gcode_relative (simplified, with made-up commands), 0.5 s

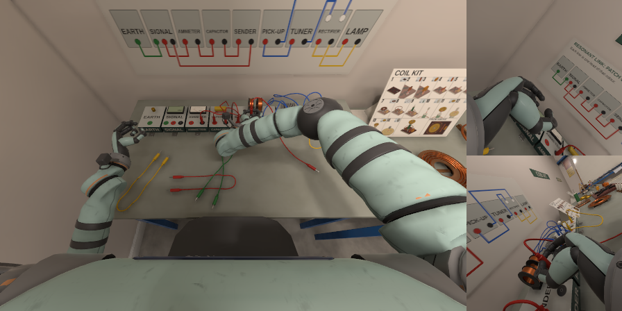R 584 -72 123, 99 0 -15, 0 -100 0, 0, tips 15 30 89, 16 47 91, 5 38 53. L 434 292 199, 76 -65 0, -65 -76 0, 11, tips 15 -23 90, 14 -57 91, 5 -37 62. Base. Head 0 55. Camera 106 2 576, 50 0 -87, 0 -100 0

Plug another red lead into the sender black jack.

T1 G91 G1 X14.4 Y1.8 Z-32.2 A-0.1 B-2.5 C-0.2 S0.4
T2 G91 G1 X0.0 Y0.0 Z0.0 A0.0 B0.0 C0.0 S11.5
